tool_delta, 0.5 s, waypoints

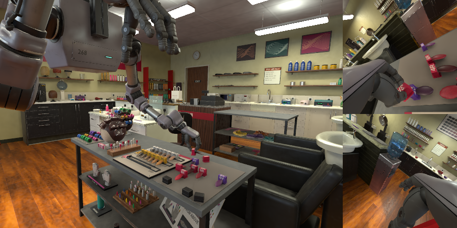R -49 -73 366, 12 99 6, 84 -7 -53, 96, tips 15 -12 123, 26 105 124, 5 106 125, -16 106 122, -40 102 103. L 134 339 1045, 13 99 1, -93 12 36, 11, tips 16 -33 124, 22 -60 125, 5 -58 126, -12 -42 56, -28 -40 51. Base. Camera 431, 0 13 99, 100 -1 0

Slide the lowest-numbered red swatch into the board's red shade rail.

R500500500 L588547491511510583489t502480493i499509497m500511495r500498499l500500500 B500500500
